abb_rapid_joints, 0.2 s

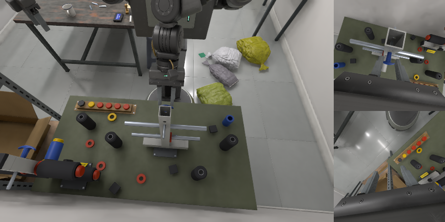R joints 27 135 -22 127 -71 38 145, 230 -550 455, 1 1 -100, 51 86 1, 61. L joints 127 -2 -112 106 -67 2 16, 541 5 399, 49 0 -87, 0 -100 0, 32. Torso joints 835. Base. Camera 823 27 884, -45 -3 -89, -7 100 0
T_ROB_R: MoveAbsJ [26.7,134.5,-22.4,127.4,-71.5,37.6,145.3], vmax, fine, tool0;
T_ROB_R: g_MoveTo 61.4;
T_ROB_L: MoveAbsJ [126.9,-1.5,-111.5,105.5,-67.0,1.5,16.0], vmax, fine, tool0;
T_ROB_L: g_MoveTo 31.9;
Set_torso [835.4];
Set_base [0.0,0.0,0.0];

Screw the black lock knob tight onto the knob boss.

T_ROB_R: MoveAbsJ [26.0,128.1,-31.0,128.4,-67.9,26.2,149.7], vmax, fine, tool0;
T_ROB_L: MoveAbsJ [126.8,-1.6,-111.6,105.5,-67.0,1.5,15.9], vmax, fine, tool0;
